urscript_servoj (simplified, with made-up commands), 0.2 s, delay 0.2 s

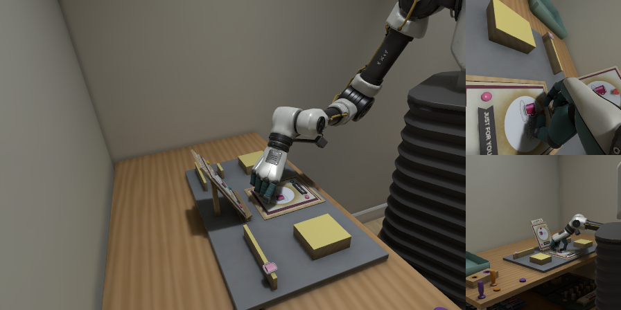R joints -2 26 106 29 -58 -22, 460 -341 24, 16 -15 -97, 91 41 9, 9, tips 18 29 106, 18 63 109, 6 43 70, -10 41 62, -22 40 56. Torso joints 387. Base. Camera 917 70 484, -57 -68 -46, -73 68 -9
servoj([-0.0338, 0.4533, 1.8417, 0.5111, -1.0072, -0.3803])
rq_move(232)
set_thumb([0.018, 0.029, 0.106])
set_index([0.018, 0.063, 0.109])
set_middle([0.006, 0.043, 0.070])
set_ring([-0.010, 0.041, 0.062])
set_little([-0.022, 0.040, 0.056])
set_torso([0.387])
set_base([0.000, 0.000, 0.0000])

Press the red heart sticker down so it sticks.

servoj([-0.0239, 0.4542, 1.8569, 0.4973, -1.0474, -0.3666])
rq_move(234)
set_thumb([0.018, 0.031, 0.106])
set_index([0.017, 0.063, 0.108])
set_middle([0.006, 0.043, 0.073])
set_ring([-0.010, 0.040, 0.065])
set_little([-0.022, 0.040, 0.059])
